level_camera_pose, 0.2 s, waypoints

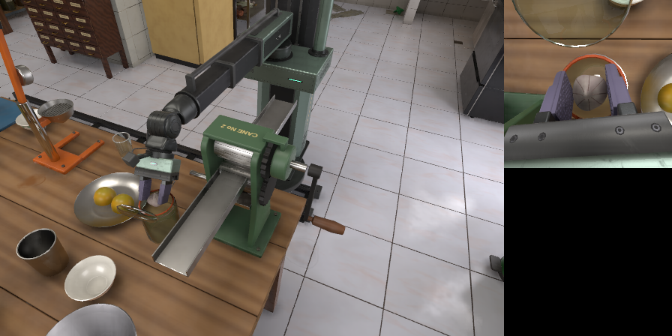R -239 599 509, -15 75 -64, -97 0 23, 41. Base. Camera 755, 1 70 72, 100 -2 0
R440650377485575436403500523041 B500500500

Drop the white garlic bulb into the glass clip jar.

R440652376486579441403500523055
